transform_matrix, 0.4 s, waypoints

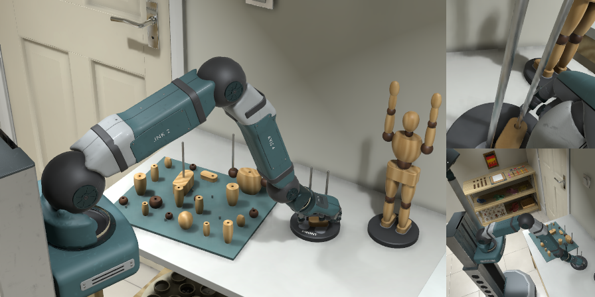R 700 -13 31, 24 36 -90, 83 -56 0, 53, tips 15 1 125, 15 93 126, 6 44 69. Camera -395 -1052 1194, 51 67 -54, 80 -60 0
matrix: 0.504 0.829 0.243 0.700 0.748 -0.559 0.358 -0.013 0.433 0.001 -0.902 0.031; gripper: 0.053; thumb: 0.015 0.001 0.125; index: 0.015 0.093 0.126; middle: 0.006 0.044 0.069

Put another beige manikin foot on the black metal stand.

matrix: 0.469 0.868 0.160 0.660 0.808 -0.495 0.319 -0.007 0.357 -0.020 -0.934 0.066; gripper: 0.055; thumb: 0.015 -0.002 0.125; index: 0.015 0.095 0.126; middle: 0.006 0.044 0.074
